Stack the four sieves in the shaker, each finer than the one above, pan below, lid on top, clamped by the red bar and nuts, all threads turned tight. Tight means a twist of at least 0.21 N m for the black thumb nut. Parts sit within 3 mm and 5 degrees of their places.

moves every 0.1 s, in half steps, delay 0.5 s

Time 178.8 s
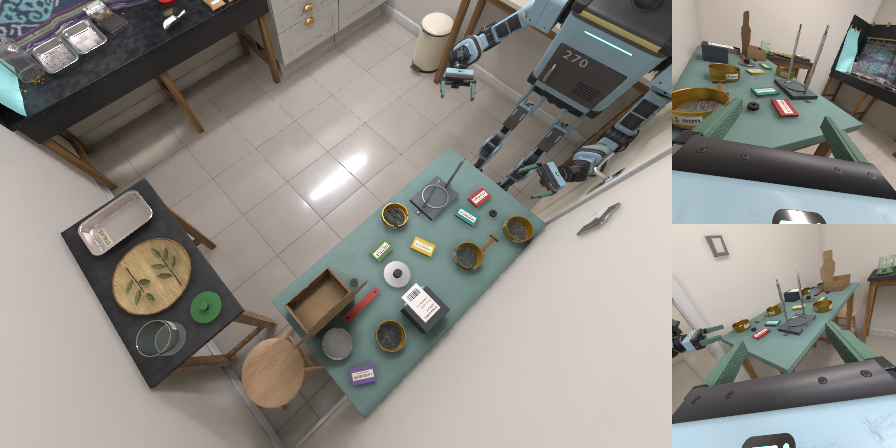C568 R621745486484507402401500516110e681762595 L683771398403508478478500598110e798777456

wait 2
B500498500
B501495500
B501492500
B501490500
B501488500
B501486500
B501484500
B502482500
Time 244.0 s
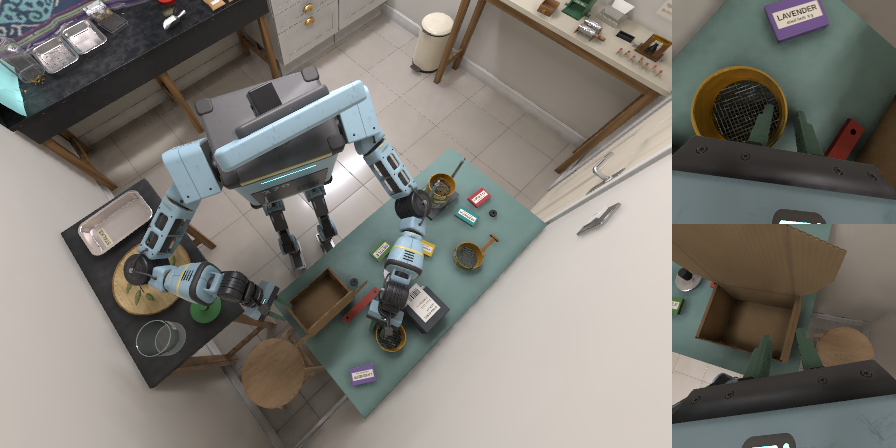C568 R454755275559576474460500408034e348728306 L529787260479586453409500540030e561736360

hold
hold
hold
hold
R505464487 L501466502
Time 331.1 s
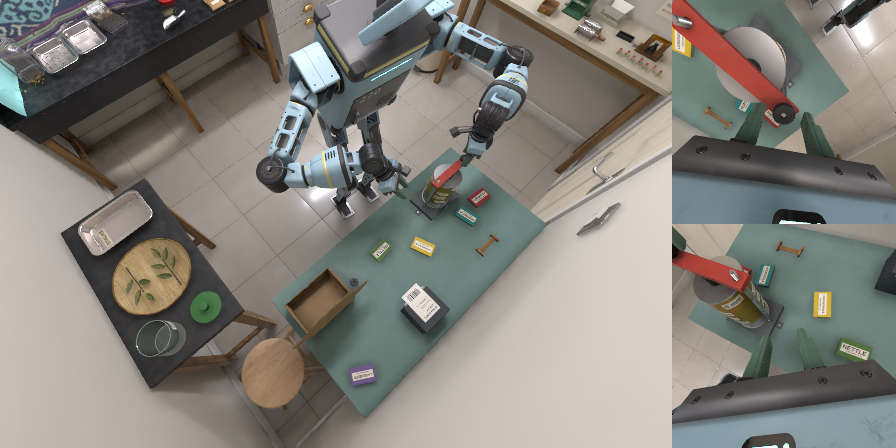C568 R556739373562577485477500403037e447710377 L612733405500600500528500596050e648694471

R451540431498534501500 L513496498491466516500
R450542433499536498500 L513498498490466514500
R450540433499536498500 L513498498490466514500
R450540433498534501504e494502506 L516498499491466516497
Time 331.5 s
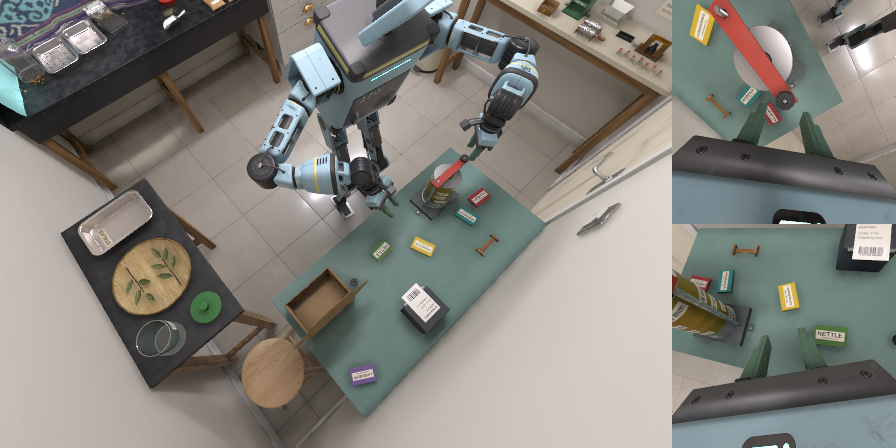C568 R546748359557576469452500412038e439711381 L614725405492600494510506599047e651687475

R451540431498534501500 L516496499493466514500
R450540433500536500500 L516496499493466514496
R449544435500536500500 L516500499491468516500
R450540433497534499503 L518496498490468514500
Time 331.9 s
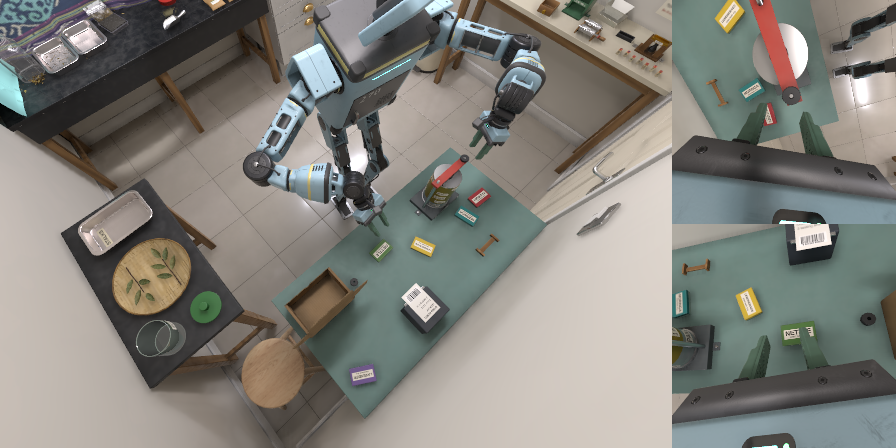C568 R535757344547576455431500428041e434712384 L617724404484597484482513598047e655690481

R451538434500534500500 L518496498490466514500
R451538439500534500500 L518496498491466516500
R455534444498532501500 L518498498493466514500
R467526457498524501500e513508494 L518498498493466514496
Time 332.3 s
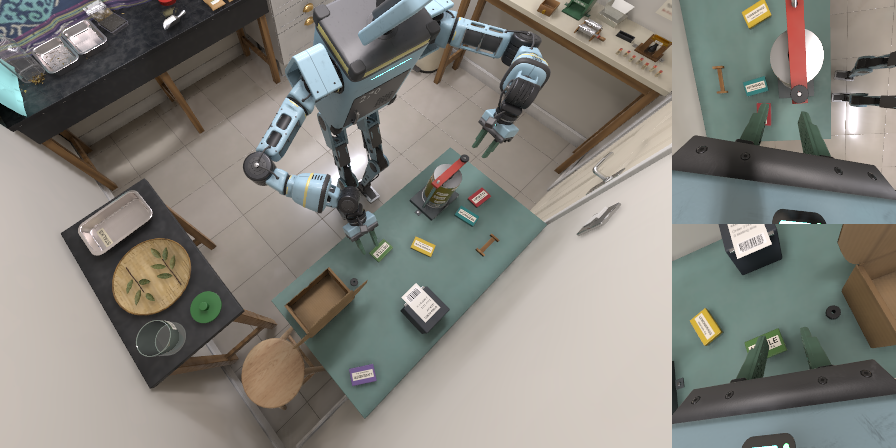C568 R524766329534576445414500448045e434714385 L621723404479594474456515589042e658692487

R482514476499512498500 L518496498490466514500
R493504493500504500500 L519496499490466514500
L519494499490468514500
L518496498491468516500
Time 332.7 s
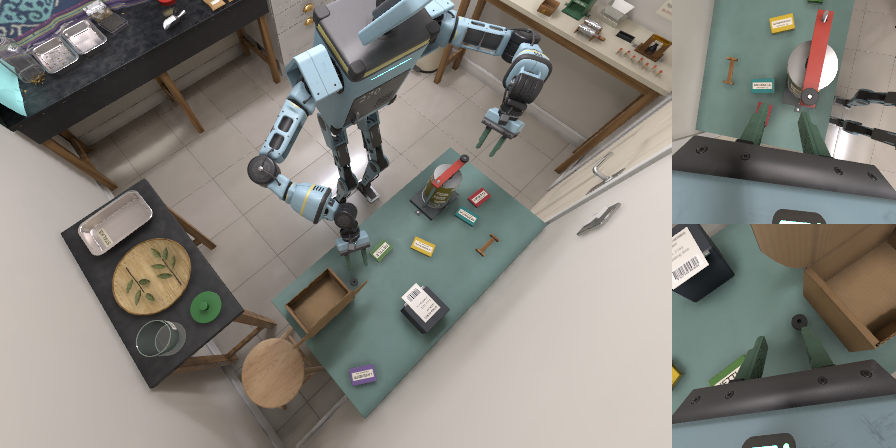C568 R513774315518576437404500472048e436718385 L625723404477589462434514573042e661694494

L518496498493466514500
L519496499493466514497
L519496499491466516500
R500500500 L516498499493474512500
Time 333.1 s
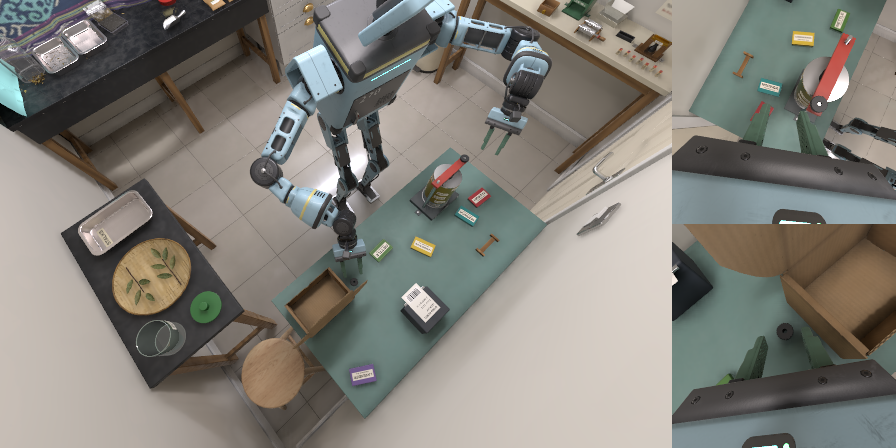C568 R510777310513576436402500480048e438719384 L628722403479584450416511553038e663697501

L507500500496488505500
L502500499
hold
hold
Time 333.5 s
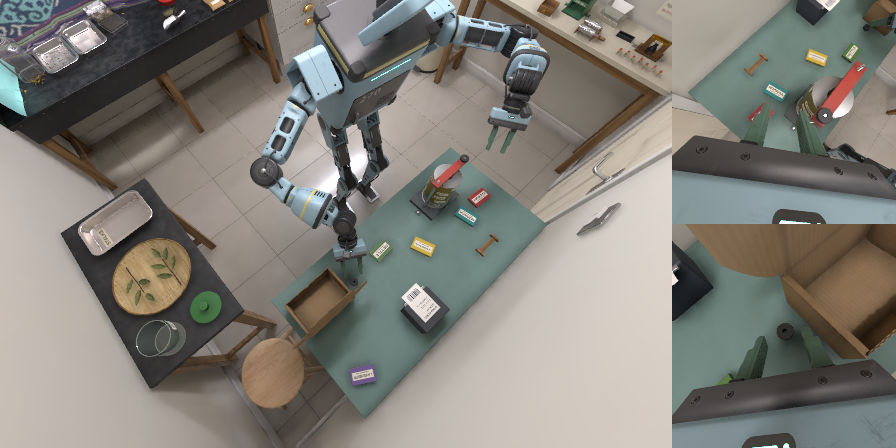C568 R510777310513576436402500480048e438719384 L633721403484579440404503529035e664698506

hold
hold
R503518491
R505534479
R507542478
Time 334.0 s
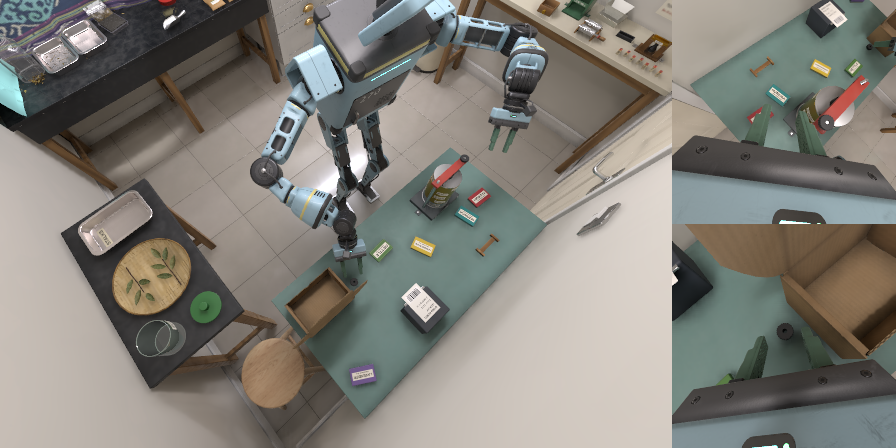C568 R510777310513576436402500480048e438719384 L634721403487576437402500521035e664699508

R505538479
R505534482
R503528486
R502516492
hold
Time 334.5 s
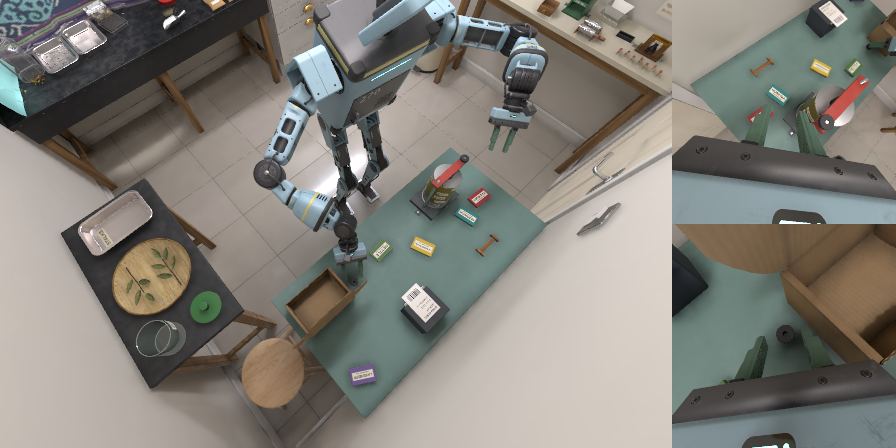C568 R511782307513576436402500480048e440721384 L634721403487576437402500521035e664699508

hold
R497500499499500498460
R499500498499500498460
R500500500500500500460
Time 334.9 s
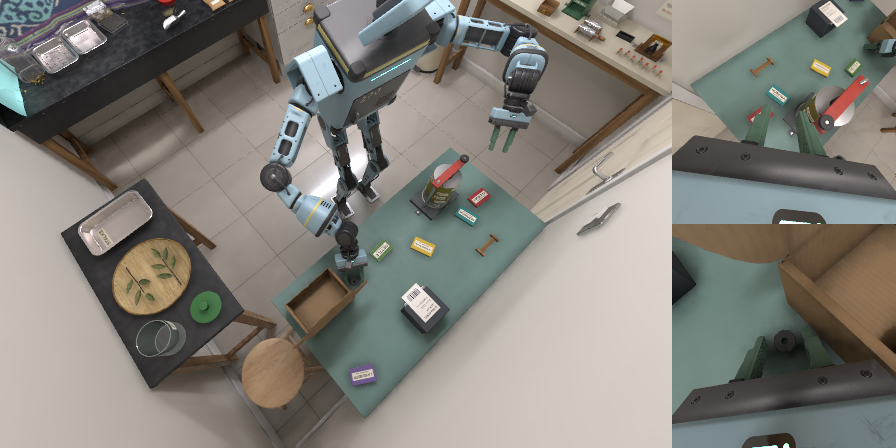C568 R511789304513576436402500480048e445725383 L634721403487576437402500521035e664699508

R501500502500500500470
R500500500
hold
hold
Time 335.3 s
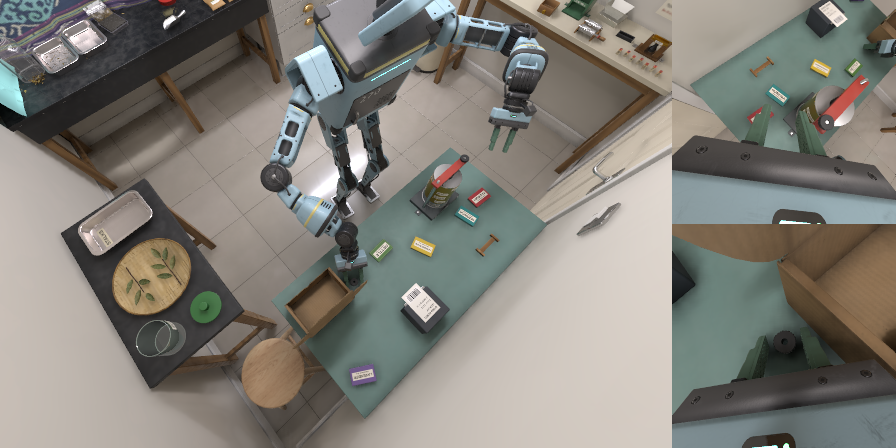C568 R511789304513575436402500480037e445725383 L634721403486576437402500521035e664699508

hold
hold
hold
R502468503
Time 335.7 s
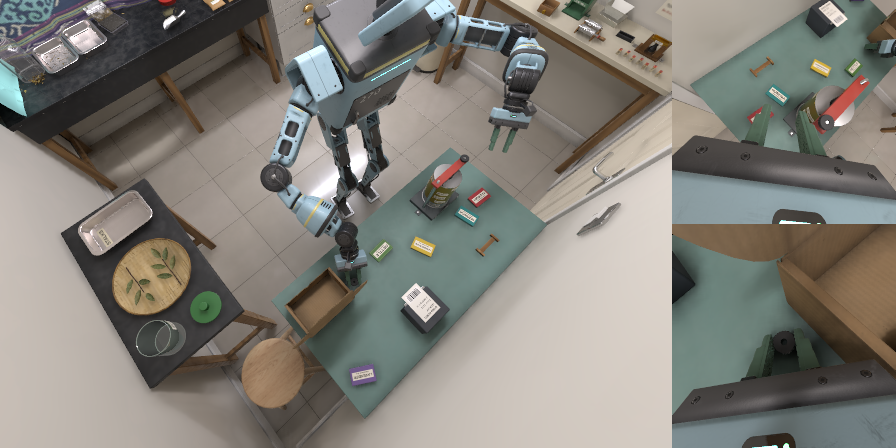C568 R511789304513575436402500480029e445725383 L634721403486576437402500521035e664699508

R507438507500498500500
R522426526500492500500
R541432550501484502500
R555440564500478500500e488474496
R560448571500474500500 Le501492502
R562454574500474500500
R562454574502474499500
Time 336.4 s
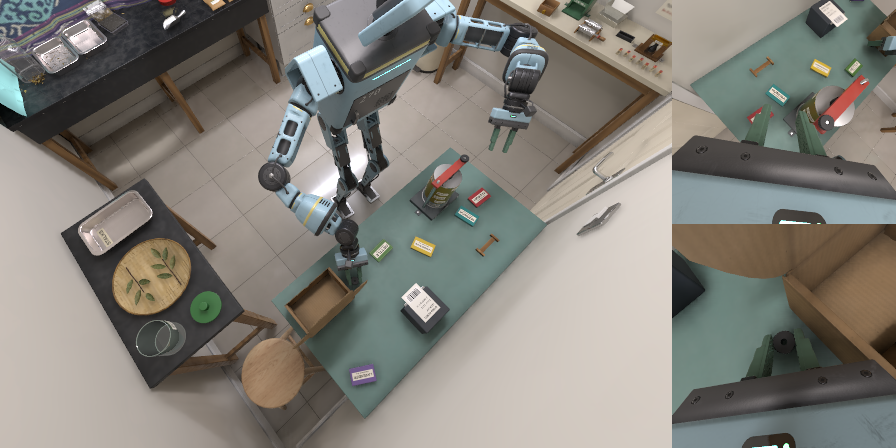C568 R512782304514575436402500479029e443723383 L634721403486576437402500521035e664699508

R565452575502474499500
R565452575500474500500
R565452575500474500500
R563454576501474502500
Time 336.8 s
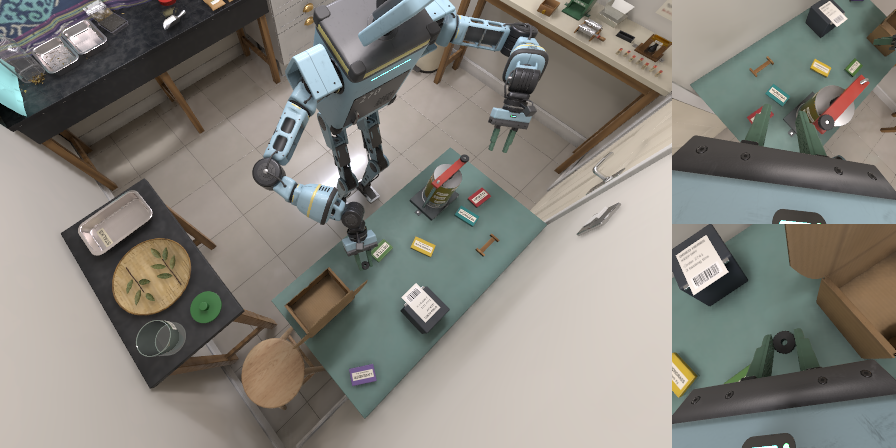C568 R523769317523575438407500464029e440718382 L634721403486576437402500521035e664699508

R562452574501474502500e530490484
R562452574502474499500e535488484
R560452575502474499500e539492483
R561456577500472500500e548496482
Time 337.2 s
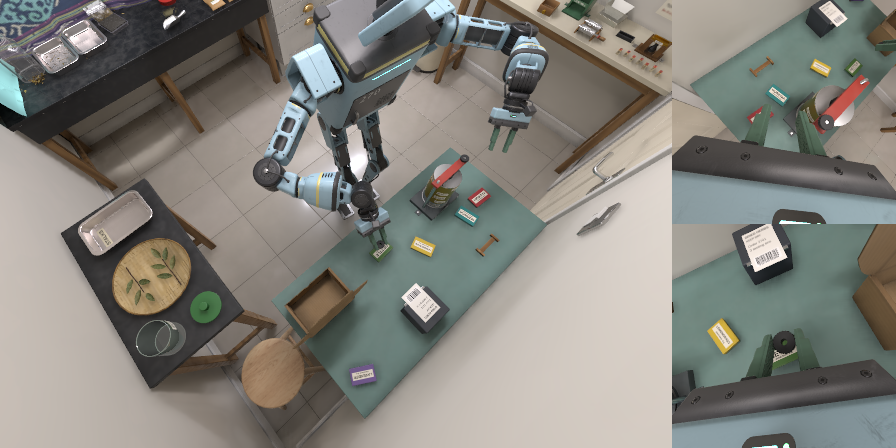C568 R537758334535575444415500447029e442717381 L634721403486576437402500521035e665698509

R563452576500474500500e555492482
R563452576500474500500e561490483
R561452577500474500500e564488484
R559454576500474500500
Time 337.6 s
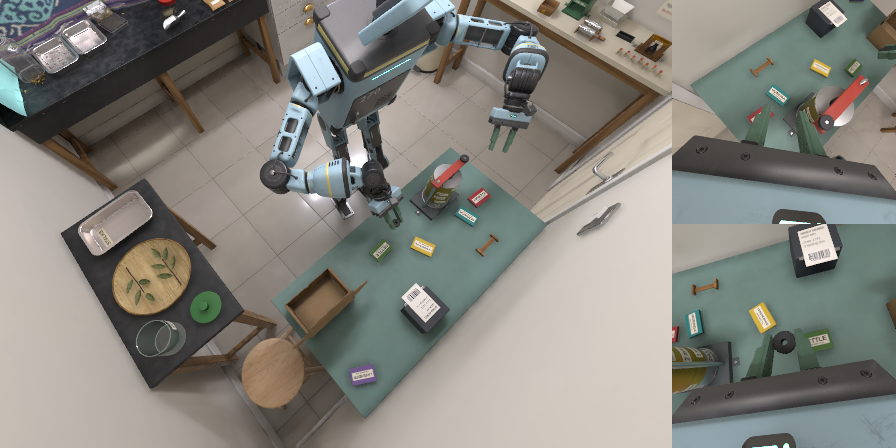C568 R550747350545575452427500431029e449715378 L634720403487576437402500521035e664698509

R553456568500476500500
R545464556502480499500
R528478534502488499500
R513490515
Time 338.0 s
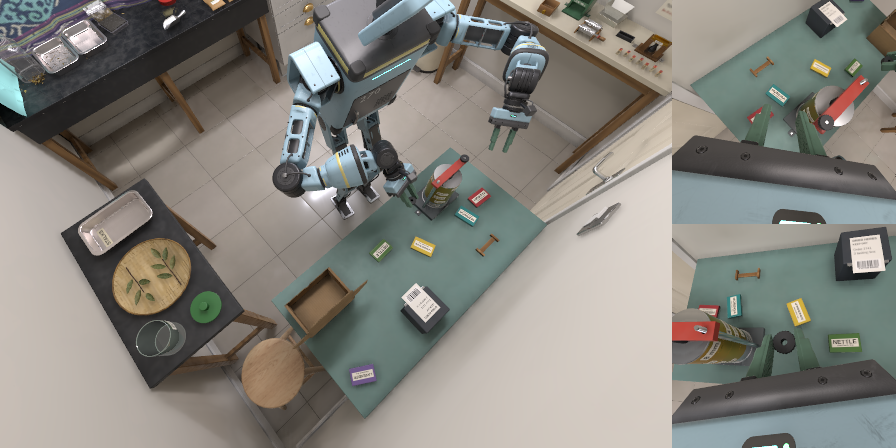C568 R564737367554575462442500418029e461713374 L634720403487576437402500521035e664698509

R505496504500498500500
hold
hold
hold
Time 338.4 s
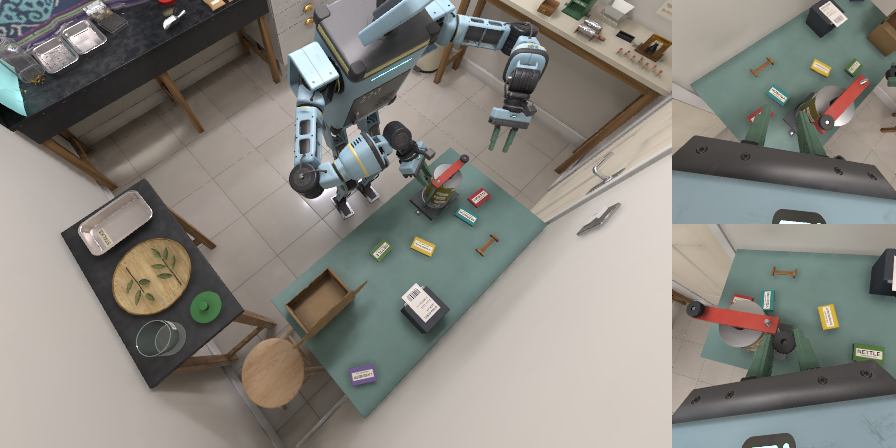C568 R576728382559576472458500409029e474711371 L634721403487576437402500521035e664698509

hold
hold
hold
R521504495
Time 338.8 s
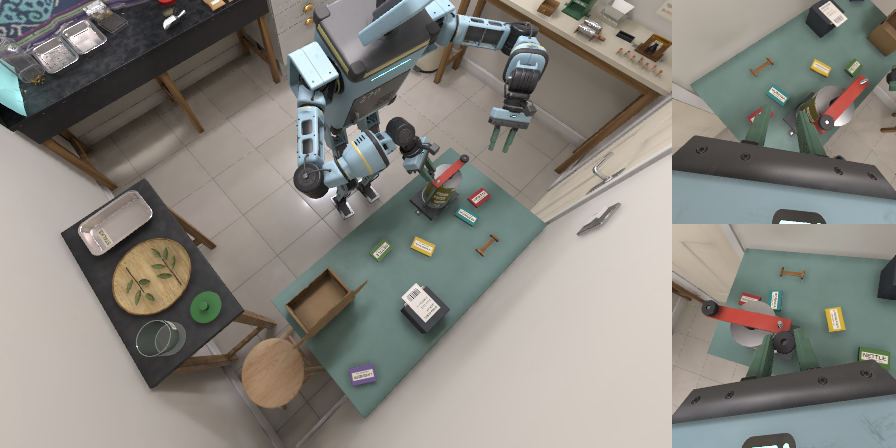C568 R577727384560576474460500408029e477710371 L634721403486576437402500521035e664698509

R541506489
R545510489
R537512490
R518508495
R504502499
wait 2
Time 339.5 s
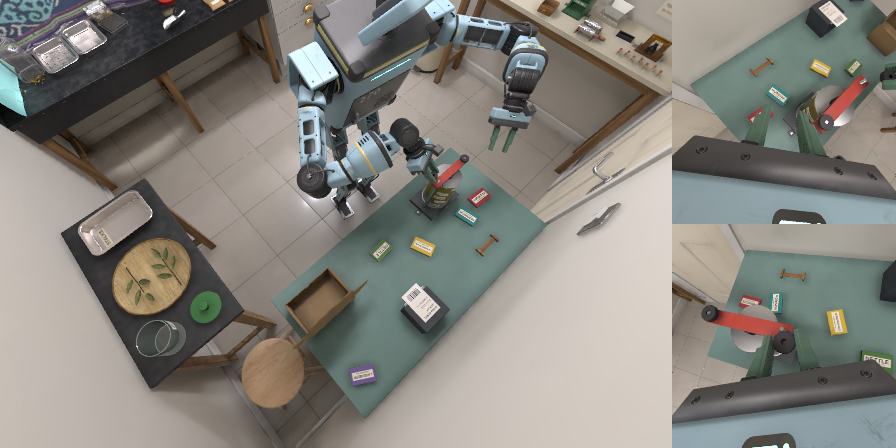C568 R582727382560576474460500408029e480711371 L634721403487576437402500521035e664698509

hold
R500504500
R500508500
R500510500
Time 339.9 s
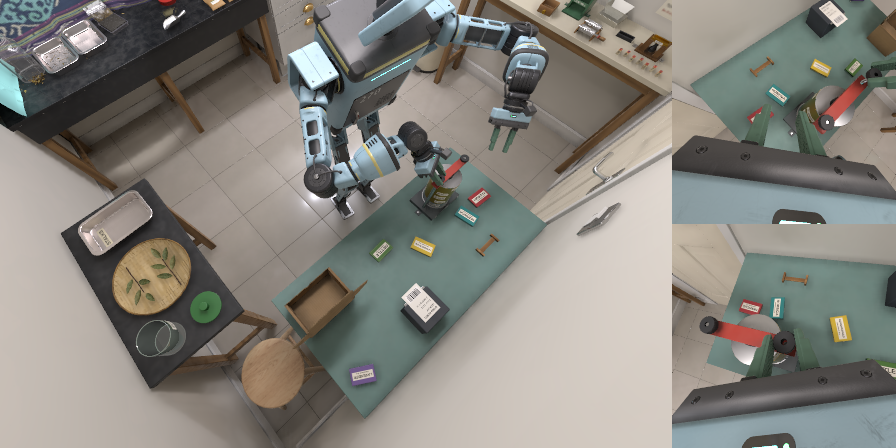C568 R587729381560576474460500408029e484712372 L634721403487576437402500521035e664698509

R500510500
R500510500
R500510500
hold
hold
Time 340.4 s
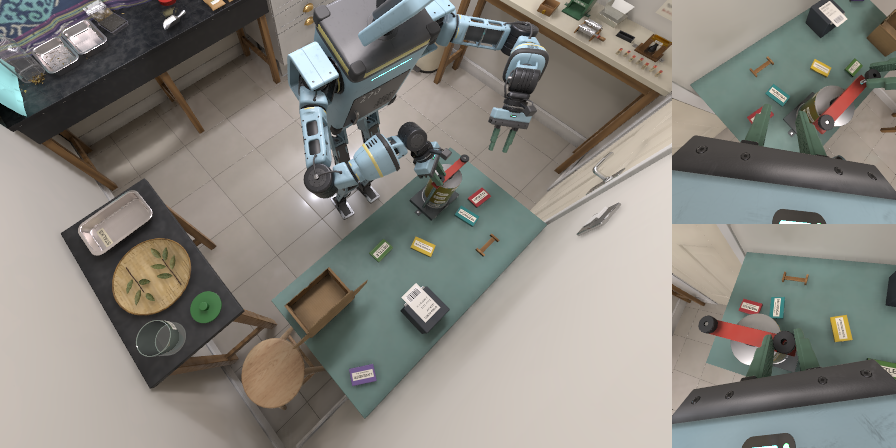C568 R587730381560576474460500408029e484712372 L634721403486576437402500521035e664698509

hold
hold
R500502500500500500515
hold
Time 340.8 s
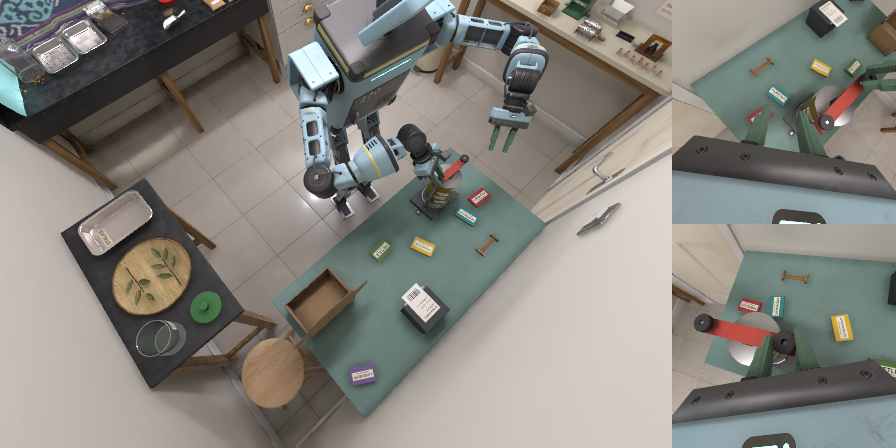C568 R587732381560576474460500408029e484713372 L634721403486576437402500521035e664698509

hold
hold
R500500500501500502500
R500502500503494512500
R500502500505488525500
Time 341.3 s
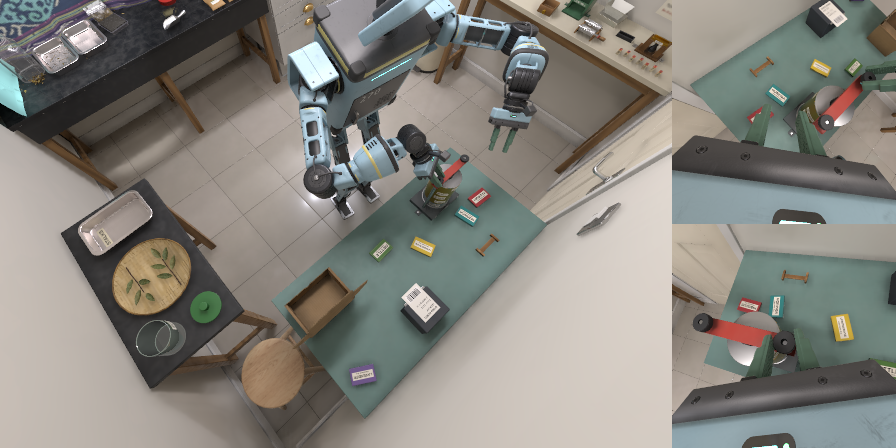C568 R587732381560576474460500408031e484714372 L634721403486576437402500521035e664698509

R499502503506486530500
R499500503508486530500
R499500503508486530500
R498502501507484532500
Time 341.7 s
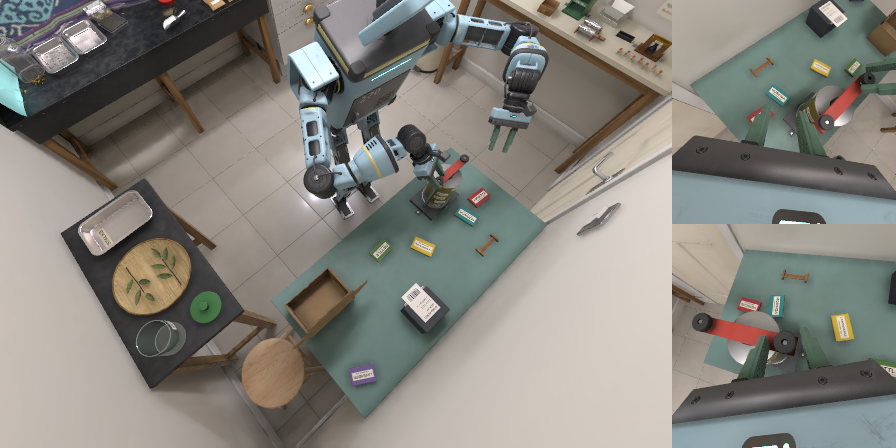C568 R587733381560576474460500408044e484714372 L634721403487576437402500521035e664698509

R497504502507484532500
R497502502507486529500
R498502501507486529500
R497502499507486532500e544470511
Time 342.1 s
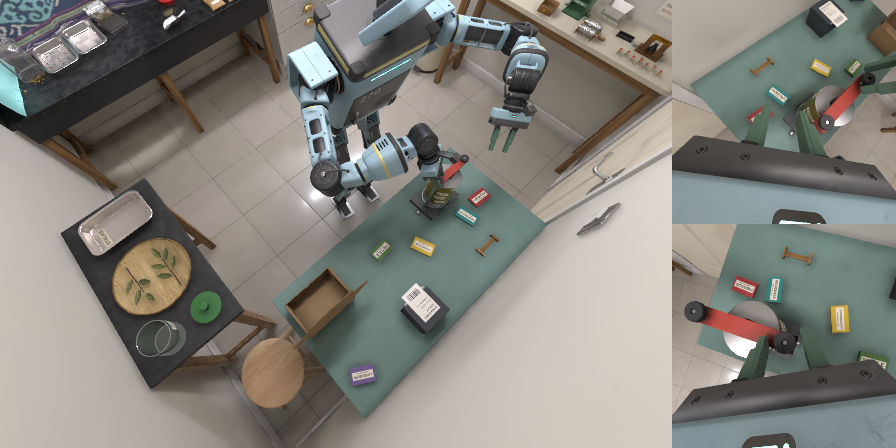C568 R586733382545588483469498405044e491708372 L634721403487576437402500521035e664698509

R497502499507486532500e542462513
R497500499506486527500e538460513
R498500501504492517500
hold
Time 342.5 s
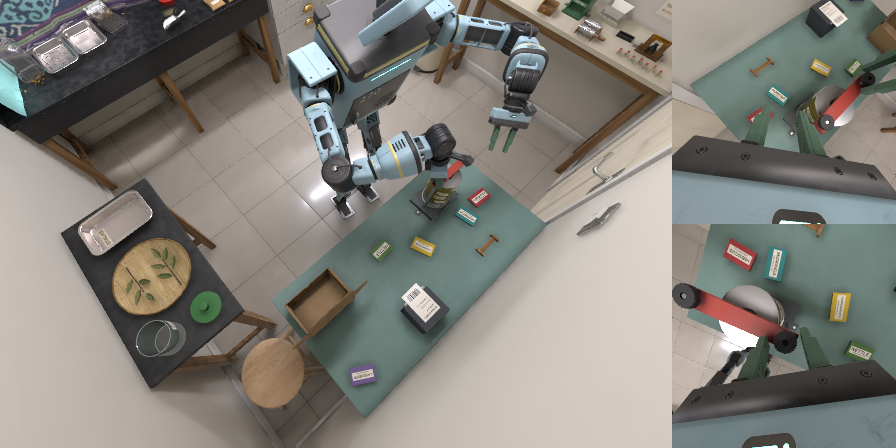C568 R586733382525597493481497402044e500703373 L634721403487576437402500521035e664698509

hold
R499500498500500500473
hold
hold
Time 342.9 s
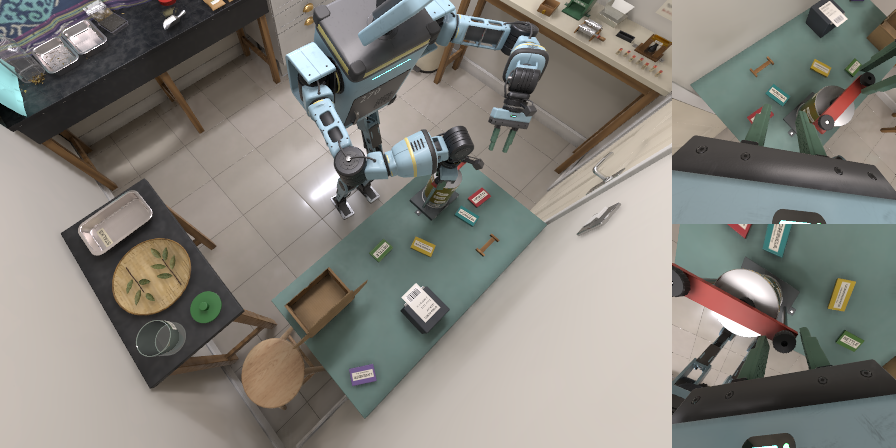C568 R585734382503600499493500400044e509696376 L634721403487576437402500521035e664698509

hold
R500500500500508500500e499492498
R500500500500546500500e496478498
R500500500500588500500
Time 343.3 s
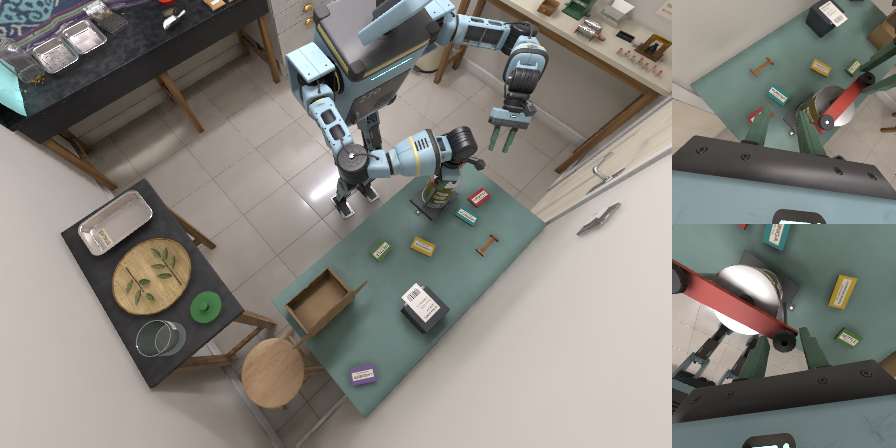C568 R585734382500600500494500400036e510695376 L634721403486576437402500521035e664698509

R500500500500608500500
R500500500500610500500
R501500502500610500500
R501500502500612500500
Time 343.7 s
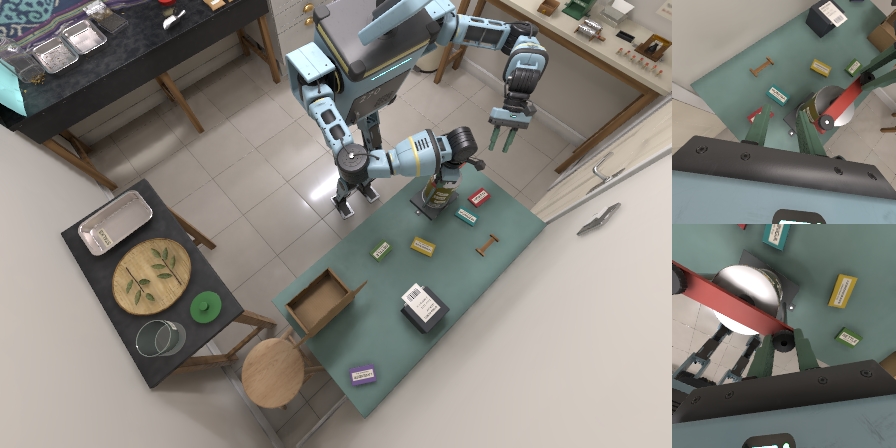C568 R585734382500600500491500400028e510694376 L634721403487576437402500521035e664698509

R501500502500612500500
R501500502500604500500
R501500502500564500500
R501500502500522500500
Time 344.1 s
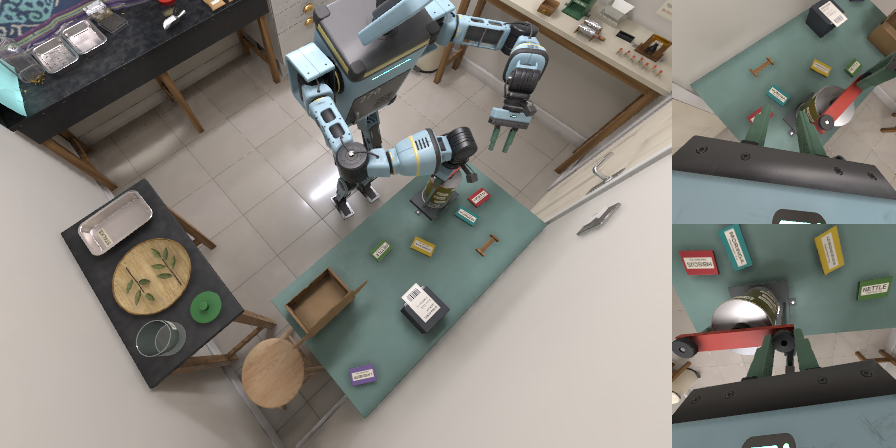C568 R585734382500600500427500432028e509692376 L634721403486576437402500521035e664698509

hold
hold
R504500502500500500514
hold
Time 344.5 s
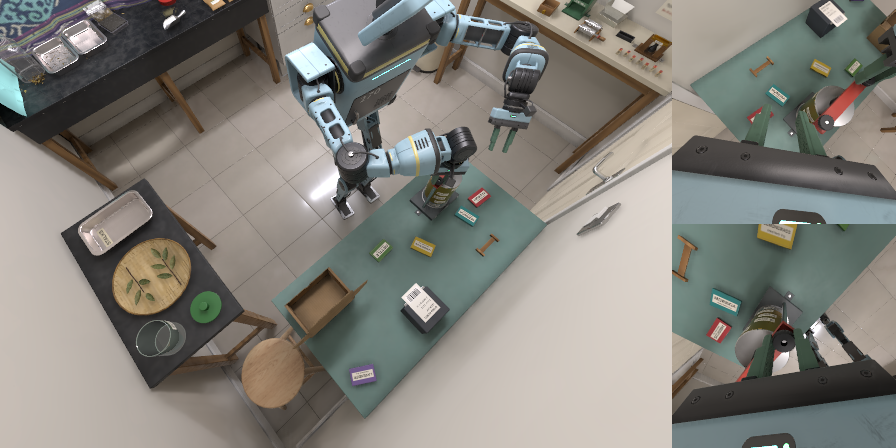C568 R585734382500600500400500507028e509693376 L634721403487576437402500521035e664698509

R500500500
hold
R499500491
R499500474
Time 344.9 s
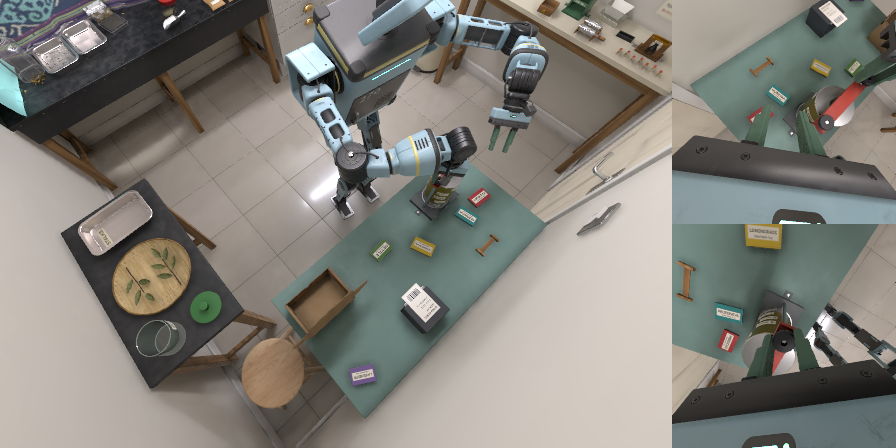C568 R585734382500600500401500517028e509693376 L634721403487576437402500521035e664698509

R504500471
R513500479
R513500498
R506500520
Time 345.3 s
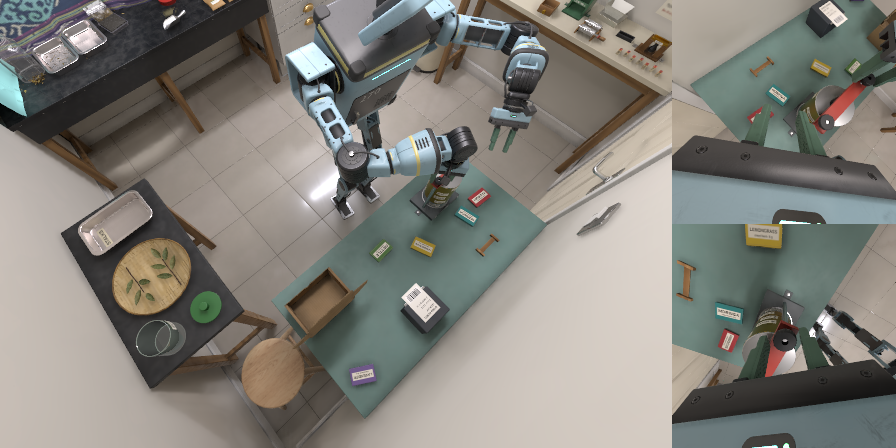C568 R585734382500600500401500517042e509693376 L634721403486576437402500521035e664698509

R503500534
R508500540
R515500536
R523500530
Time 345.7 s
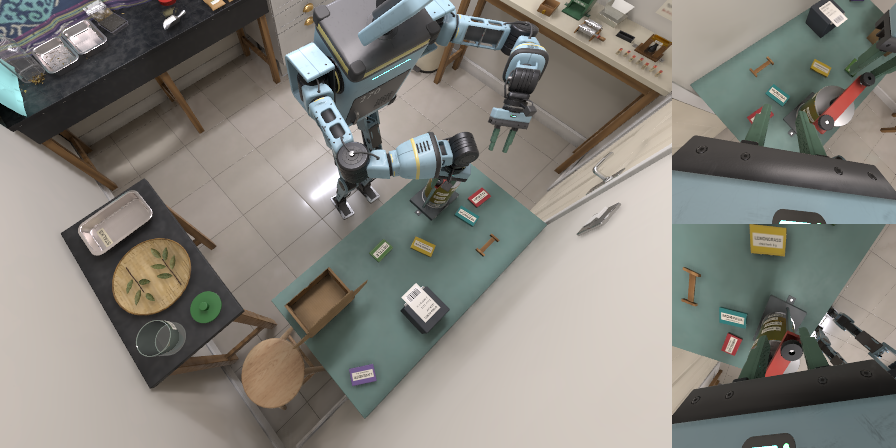C568 R586734377500600500401500517042e510692376 L634721403487576437402500521035e664698509

R532500522
R541500506
R538500489
R529500478
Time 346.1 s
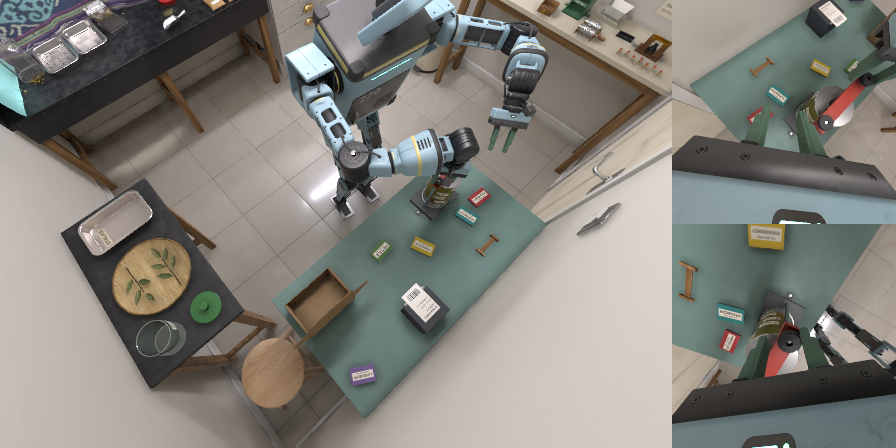C568 R587734382500600500401500517043e511693377 L634721403487576437402500521035e664698509

R516500470
R504500463
R493500461
R489500462
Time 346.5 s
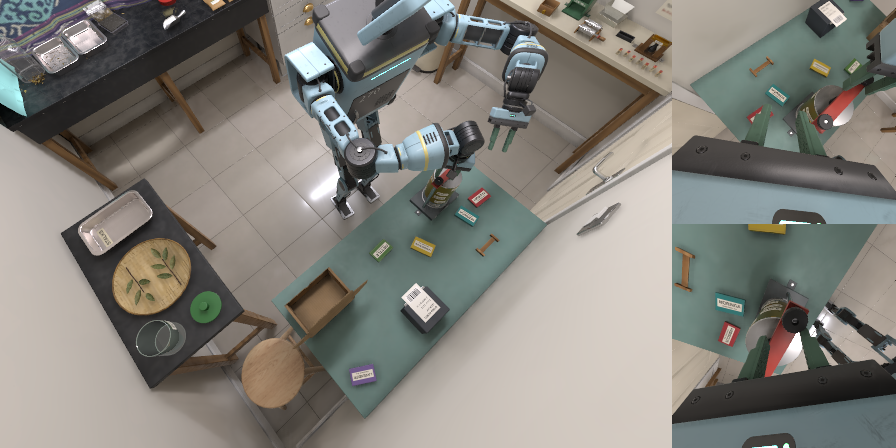C568 R592734387500600500401500517042e517692379 L634720403487576437402500521035e664698509

R483500471
R472500480
R466500492
R462500504
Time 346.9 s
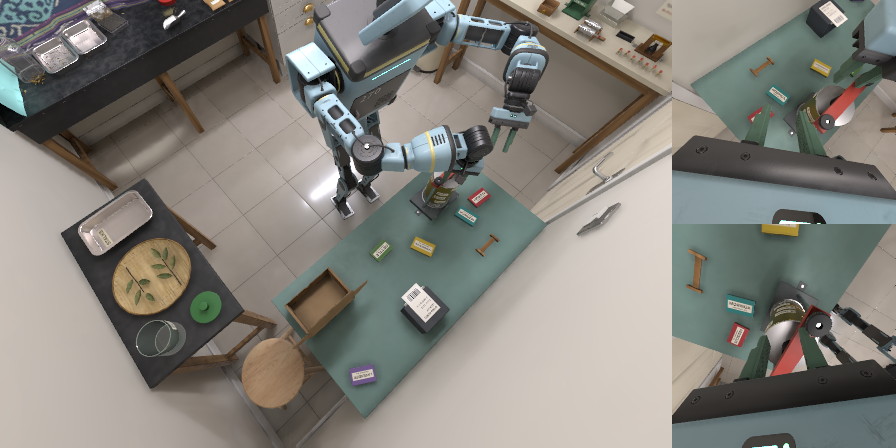C568 R597734382500600500401500517041e520692381 L634721403487576437402500521035e664698509

R469500518
R481500529
R494500538
R505500543
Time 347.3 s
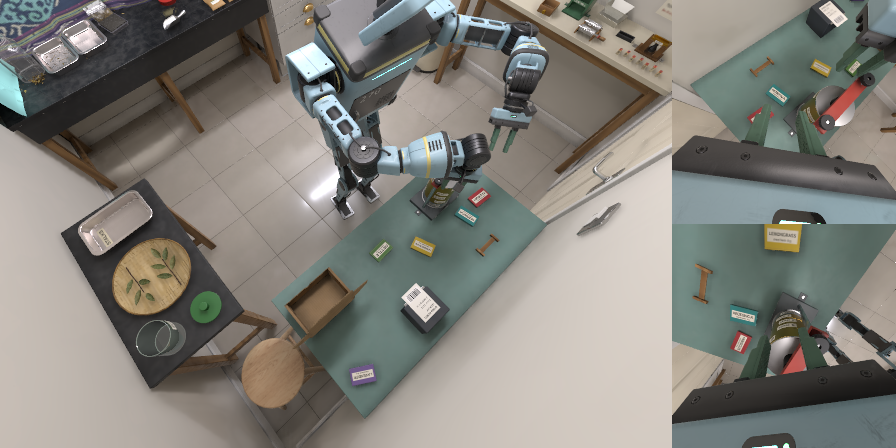C568 R594734375501600500402501517040e517692379 L635721403486576437402500521035e664698509

R512500540
R521500534
R527500525
R538500513
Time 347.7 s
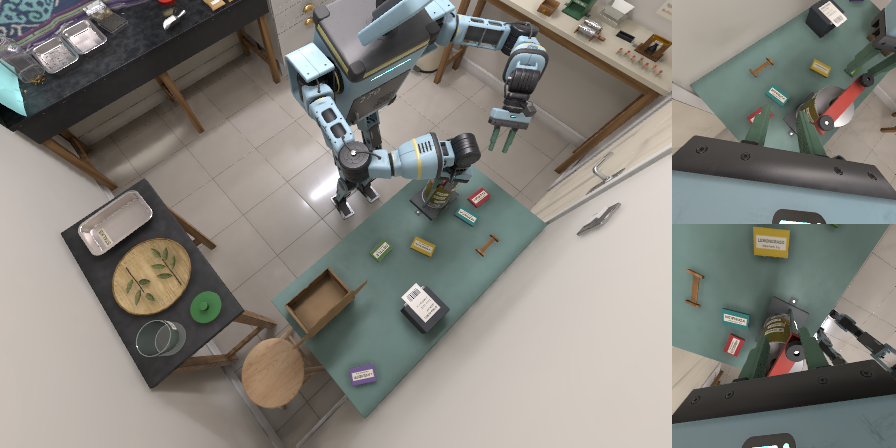C568 R587734377500600499401500517043e511692376 L634721403486576437402500521035e664698509

R541500496
R535500481
R521500474
R508500466
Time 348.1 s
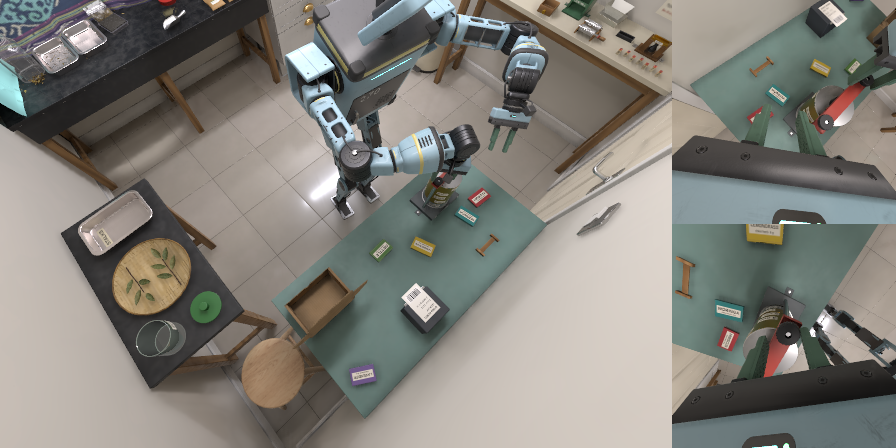C568 R587734385499600500401499517045e513693377 L634720403487576437402500521035e664698509

R498500461
R492500462
R486500468
R477500477
